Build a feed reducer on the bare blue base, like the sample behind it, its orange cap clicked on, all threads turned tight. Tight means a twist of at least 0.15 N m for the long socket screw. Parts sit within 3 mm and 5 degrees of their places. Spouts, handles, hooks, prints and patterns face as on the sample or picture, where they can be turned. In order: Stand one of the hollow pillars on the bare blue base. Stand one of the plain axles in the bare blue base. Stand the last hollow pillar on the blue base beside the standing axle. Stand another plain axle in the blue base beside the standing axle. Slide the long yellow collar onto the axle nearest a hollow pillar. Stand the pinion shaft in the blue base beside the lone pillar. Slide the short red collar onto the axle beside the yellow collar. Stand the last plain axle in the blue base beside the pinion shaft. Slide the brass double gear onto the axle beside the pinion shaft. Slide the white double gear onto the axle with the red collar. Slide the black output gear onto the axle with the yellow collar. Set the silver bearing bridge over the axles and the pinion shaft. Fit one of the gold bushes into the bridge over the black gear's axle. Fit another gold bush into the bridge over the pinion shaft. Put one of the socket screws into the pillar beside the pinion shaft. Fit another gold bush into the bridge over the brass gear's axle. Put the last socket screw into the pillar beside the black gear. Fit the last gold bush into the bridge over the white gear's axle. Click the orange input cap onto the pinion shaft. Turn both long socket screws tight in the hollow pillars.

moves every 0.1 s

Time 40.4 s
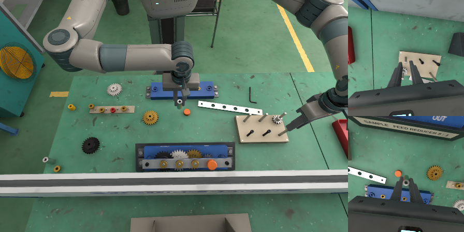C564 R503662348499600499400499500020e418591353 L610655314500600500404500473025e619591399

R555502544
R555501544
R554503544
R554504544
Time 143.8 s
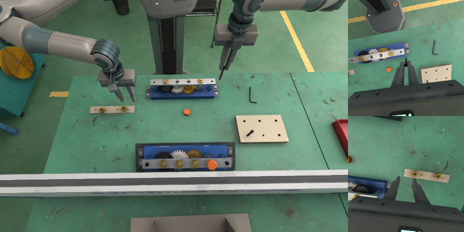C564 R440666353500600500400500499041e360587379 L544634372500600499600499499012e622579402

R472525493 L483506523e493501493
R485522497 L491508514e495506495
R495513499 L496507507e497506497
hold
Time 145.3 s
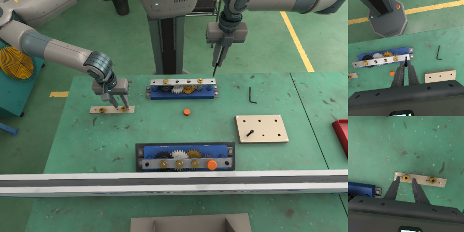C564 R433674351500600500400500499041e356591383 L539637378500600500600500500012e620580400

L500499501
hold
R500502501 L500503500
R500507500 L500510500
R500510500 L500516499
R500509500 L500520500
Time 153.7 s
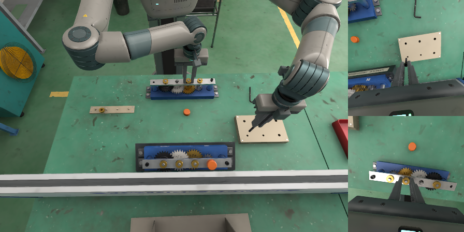C564 R512663377500600500400500499025e431588352 L572647316499600499600501500011e611586393

R495480500 L460458527
R482470497 L451470532
R467467493 L446478535
R450476489 L444487537501500500500
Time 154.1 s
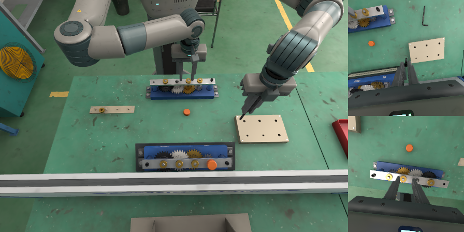C564 R507655376500600500400500499041e426584352 L558636325500600498600500500011e610580392

R439487486e437490510 L442493537
R433500485 L442497536e482498489
R431507484 L443498537
R432510484 L443497537
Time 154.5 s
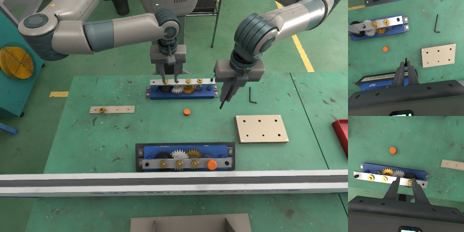C564 R487653370500600500400500499041e404581356 L539634336500600499600500500011e605579389

R432513485 L444499538
R433513486 L444499537
R433514485 L444498537
R433513485 L444498537
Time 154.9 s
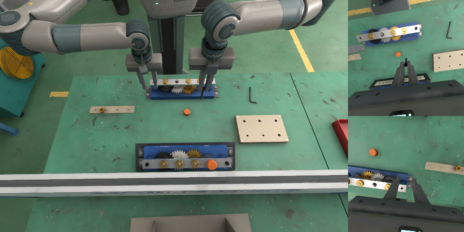C564 R465658365501600500400501499041e380585365 L520634347500600499600500500011e596578384

R433514485 L444498537
R433513485 L445498537
R433513485e451502542 L445498537
R433513485 L445498537
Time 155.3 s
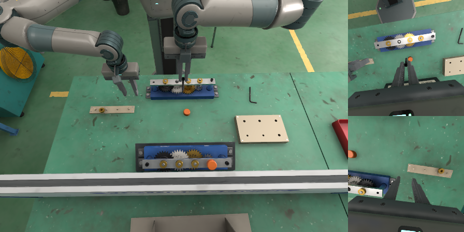C564 R443662359501600500400501499041e360587379 L501634359500600499600500500011e583577379

R434514484 L445499538
R434514484 L445499538
R436515485 L446500537
R441515487 L451502534
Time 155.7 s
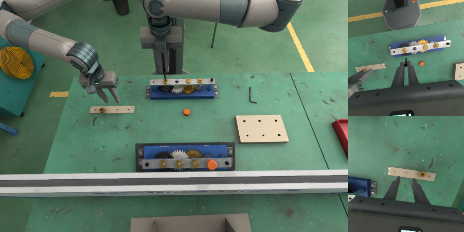C564 R421667353501600500400501499041e347588393 L483633370500600499600500500011e567576375

R450514489 L459503529500500500500
R465513492 L471506521
R479512495 L483508513
R490509498 L493508506
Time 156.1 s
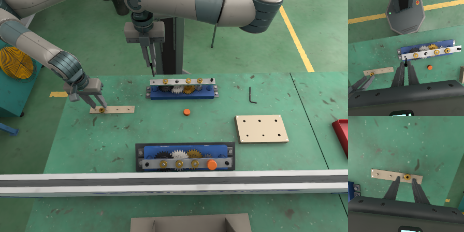C564 R408672350501600500400501499041e341590401 L471635377501600499600499500011e555576373

hold
L500501502
hold
hold
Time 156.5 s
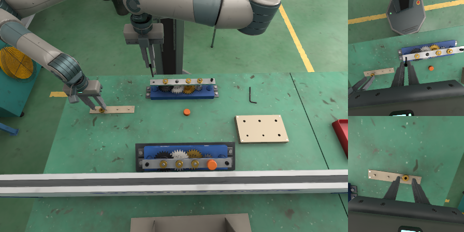C564 R406674349500600500400500499041e341590401 L470637378500600499600500500011e554577373

hold
L502499501
R503498501 L503499501
L504499501
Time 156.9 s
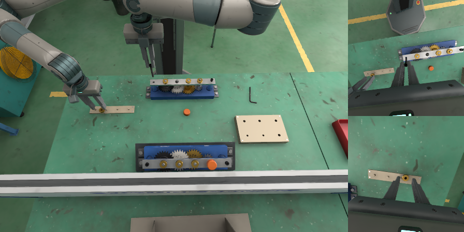C564 R406674349500600500400500499041e341590401 L470637378500600499600500500011e554577373

hold
hold
hold
hold
R501504501 L500504500
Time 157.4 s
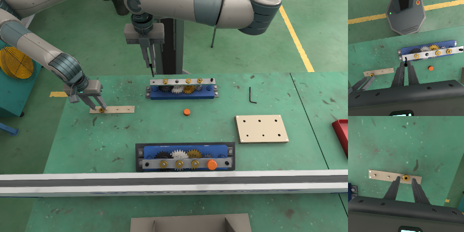C564 R406674349500600500400500499041e341590401 L471637378500600499600500500011e555577373

R501509502 L499509499
R501510502 L498513498
R501507501 L498513497
R501504501 L499513499
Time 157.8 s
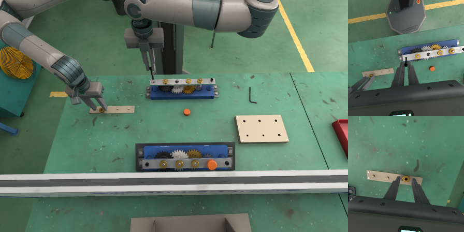C564 R406677349500600500400500499041e341591401 L470640377500600499600500500011e554579373

R501502501 L500513500
R501502501 L501512501
R501502501 L501510501
R501502501 L501510501
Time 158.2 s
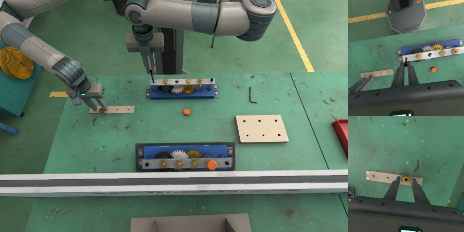C564 R406678349500600500400500499041e341591401 L470645377500600499600500500011e554582373

R501502501 L501512501
R501502501 L501516502
R501502501 L501519502
R501504501 L501522502
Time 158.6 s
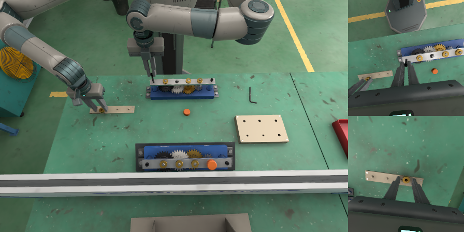C564 R406679349500600500400500499041e341592400 L470651377500600499600500500011e554585373

R501506501 L502523502
R501506501 L502524501
R500503501500500500460 L502523502
R500501501 L501519501
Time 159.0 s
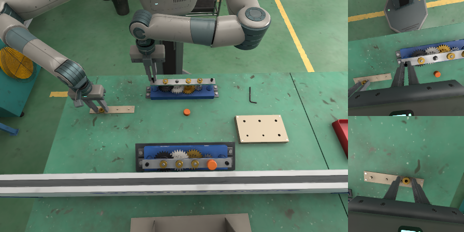C564 R406681349500600500400500499041e342593400 L470659377500600499600500500011e555590373

L501513501
L501507501
hold
hold
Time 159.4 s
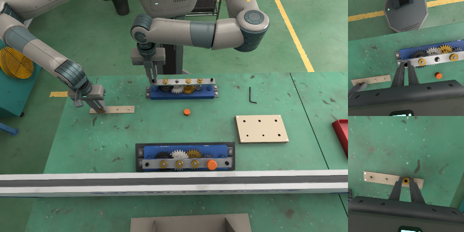C564 R406681349500600500400500499025e342593400 L470661377500600499600500500011e555592373

hold
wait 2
R502490502e501494498 L500500501500500500517
R505482502 L500498501
R514472505 L501489502500499500500
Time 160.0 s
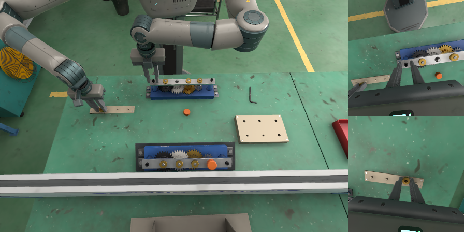C564 R407679349500600500400500500025e342591400 L470661377500600500600500500028e554592373

R525468509 L505478502500498500500
R538469512 L519468501500495500500
R546472514 L534464501500493500500
R551477515 L552469500500491500500
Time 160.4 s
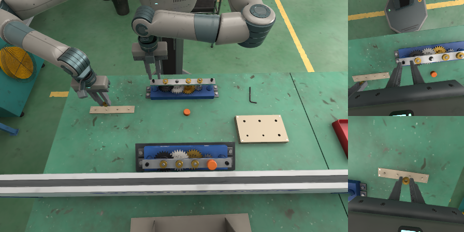C564 R414671352500600500400500500025e345589395 L473655377501600500600499503028e559587373

R553481516e527493466 L563478500500490500500
R554484516e529493465 L570489500500490500500
R554485517e533495464 L572496501500489500500e571497518
R554486517500500500500e537496463 L573500501500489500500
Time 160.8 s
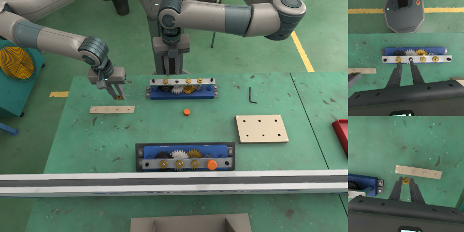C564 R432665357500600500400500500025e354587384 L493648377500600499599500514028e580584378

R554487517 L573502501500489500500
R554487517 L574503500501490500500
R555487517 L574504500501490499500
R554487517 L574504500501489499500
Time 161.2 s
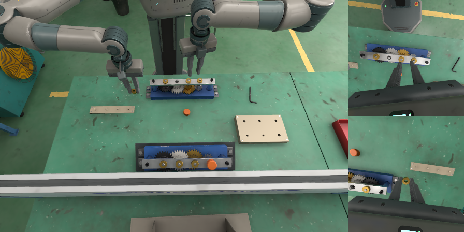C564 R449661362500600500400500500025e368586373 L517649377499600499596501526028e604585388

R554487517 L573504501500489499500
R554487517e555494469 L573503501500489500500
R555487517e557492471 L573503501500490500500
R555488517e558490474 L573504500500490500500
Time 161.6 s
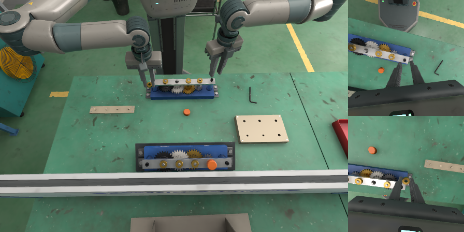C564 R469656368499600500400499500025e385584362 L544650377499600500592501540028e624586404

R554489517e559493477 L573505500500490499500e549501555
R554491517 L573505500500489499500
R553492517 L571504500500489499500
R548498516 L564507501500490499500
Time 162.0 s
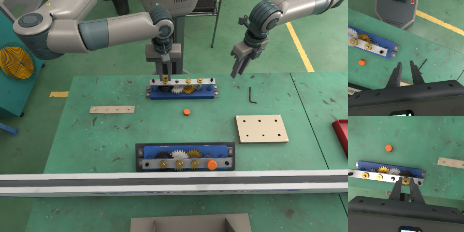C564 R487653374499600500400499500025e405581356 L568652377500600500586500550028e640587423

R540503513 L555507501500492499500
R527508509 L539508500500494499500
R514511505 L524509500
R504509502 L511507500
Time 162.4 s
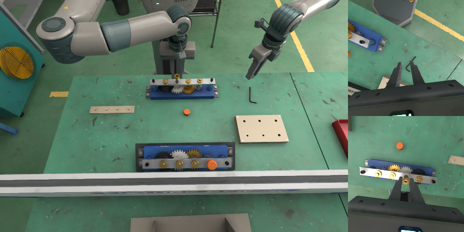C564 R498655378499600500400499500025e417583353 L583655378500600500582500557028e646588435

hold
L500501501
hold
hold
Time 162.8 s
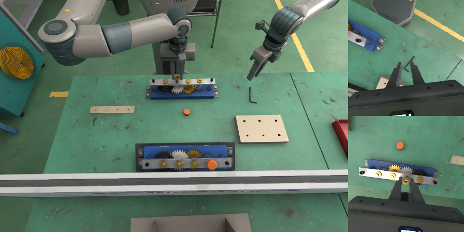C564 R498656377500600500400500500025e418584353 L585657378500600500582500557028e646589436

hold
hold
hold
R497499501 L497498500
R497499501 L496498500
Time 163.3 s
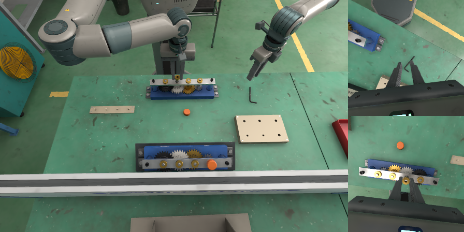C564 R498656378500600500400500500025e418584353 L584657378500600500582500557028e646589436

hold
hold
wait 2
R498500500
R498501500
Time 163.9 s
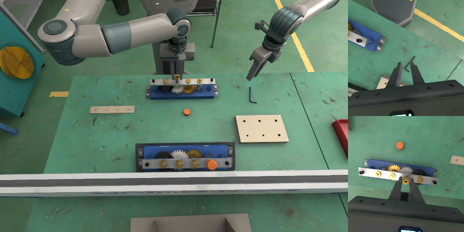C564 R498657377500600500400500499025e417584353 L584656377500600500582500557028e646589435

R498504500 L499499501500499500500
R498506500
R499509501
R499511501
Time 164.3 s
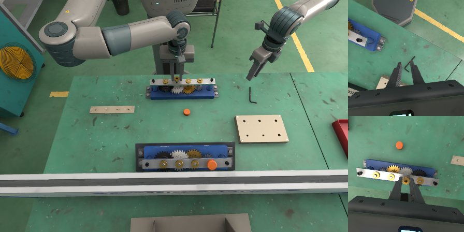C564 R498659377500600500400500500025e417586353 L584656377500600500582500558028e646589435

R499513501
R499514501
R499514501
R498514501
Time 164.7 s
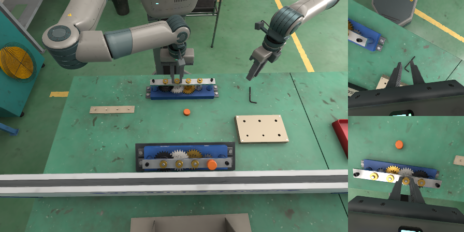C564 R498662377500600500400500500025e417589353 L584656378500600500581500558028e646589435

R498512501
L499499500
hold
hold
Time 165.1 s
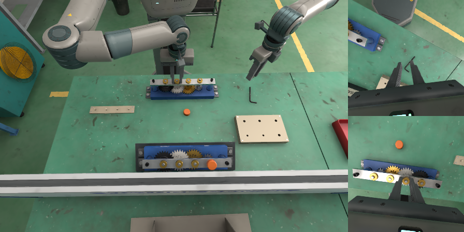C564 R498663377500600500400500500025e417589353 L584656378500600500582500558028e646589435

R498506501
R498503501
R498501501e501498500
R498501501500500501516
hold
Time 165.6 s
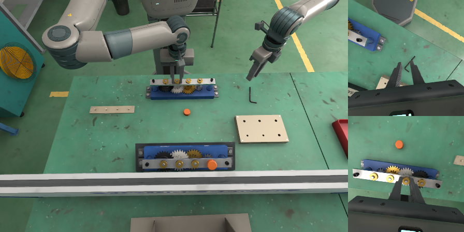C564 R498663377500600500400500500026e417588353 L584657377500600500582500558028e646589435

hold
R500500501
R500499501
R500491500
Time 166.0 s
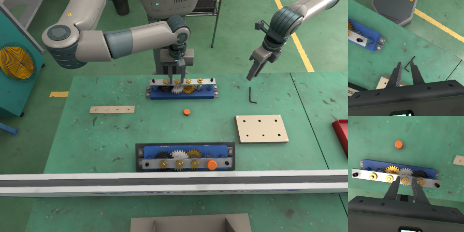C564 R498663377499600500400499500041e417588353 L584656377500600500582500558028e646589435

R501483497
R505478483
R511482468500500500506
R516496453
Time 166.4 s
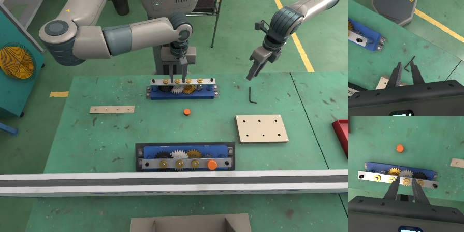C564 R500657373499600500400499499047e418584353 L584656378500600500581500558028e646589435

R518510446
R519523444
R517530447
R514535457
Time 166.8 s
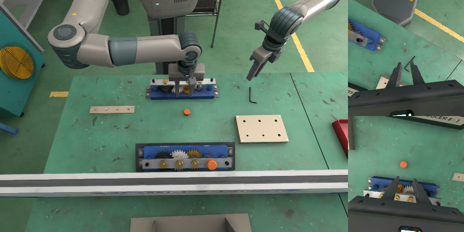C564 R506663355499600501400499500047e422588353 L584656377500600500582500558028e646589435

R510536468499500499500
R505532481
R502525491
R500515497
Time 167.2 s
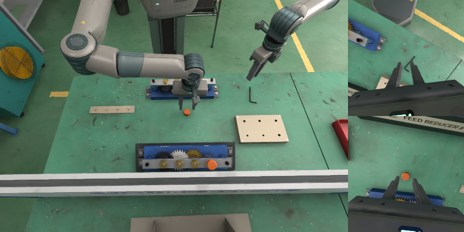C564 R509673346499600501400499499047e426595353 L584656377500600500582500558028e646589435

hold
hold
hold
hold
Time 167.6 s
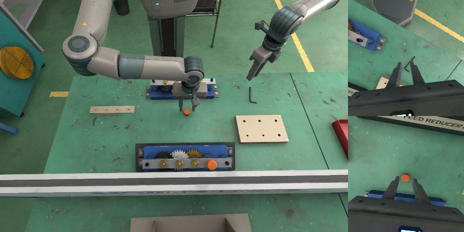C564 R510675346499600500400499499047e426596353 L584656377500600500582500558028e646589435

R499505501
R499510501e504503500
R499517501e502508501
R499519500
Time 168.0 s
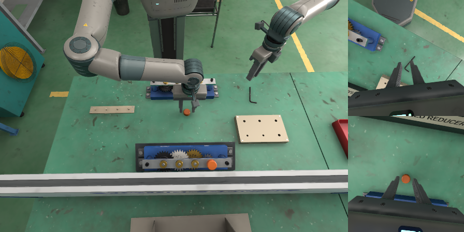C564 R510679346499600500400499500047e426597353 L584656377500600500582500558028e646589435

R499518501
R499513501
R499508501
R499504501
